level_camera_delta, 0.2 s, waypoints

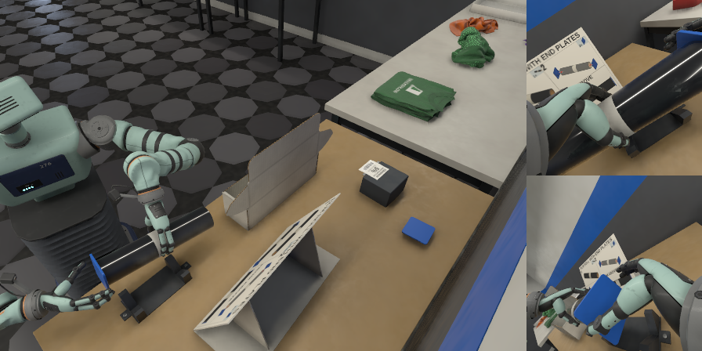R -399 723 415, 63 0 78, 78 0 -63, 81, tips 13 -15 101, 18 95 101, 4 94 103. L -290 755 533, -21 95 -22, -73 0 68, 60, tips 4 -5 104, 18 -76 105, 5 -78 105. Base. Camera 1705, -1 69 72, 100 1 0

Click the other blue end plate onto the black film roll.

R485497485500500500499t500501500i500498502m500500500 L499498500500500500485t510455488i499532495m499518498 B500500500
